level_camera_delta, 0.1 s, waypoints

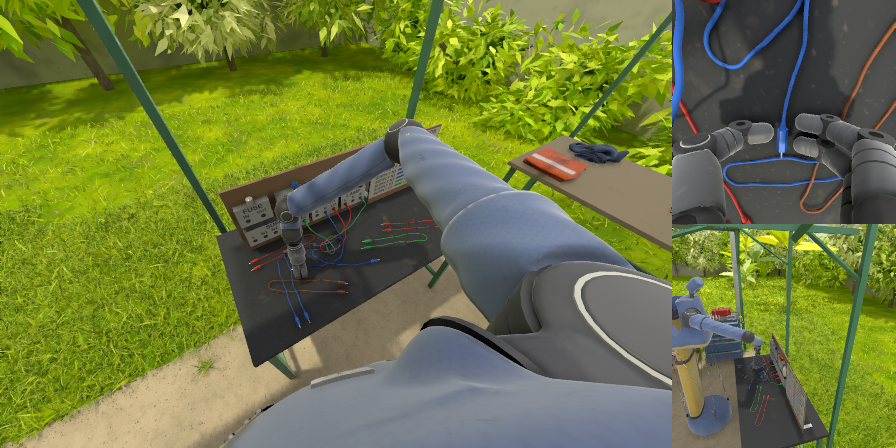R -165 906 518, 0 100 0, 26 0 -97, 24, tips 0 -24 159, 15 22 160, -15 23 160. Base. Head -23 49. Camera 908, 0 76 65, 100 0 0

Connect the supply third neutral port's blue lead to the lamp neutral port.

R501500500500500500499t500502500i500498500m500498500 B500500500 E503500
